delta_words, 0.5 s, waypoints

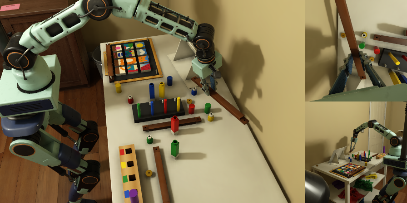R 202 804 815, 19 97 12, -81 23 -54, 24. Base. Camera 1730, -3 73 68, 100 4 0

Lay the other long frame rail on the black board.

R left 99 up 91 away 73 ccw 45 tipleft 1 close 13 B500500500
